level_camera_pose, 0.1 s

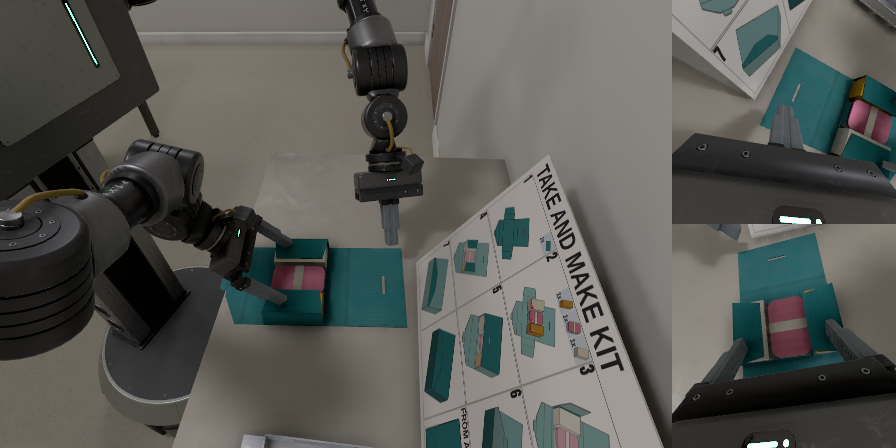R -123 567 410, 66 75 0, 0 0 -100, 110. L 73 555 460, 5 80 -60, -98 -6 -17, 0. Camera 1397, -4 74 67, 100 5 0
R469642352566575500500500400110 L518639365505580440402494483000

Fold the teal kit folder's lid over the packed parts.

R469643352566575500500500400110 L523641365499577436400498499000
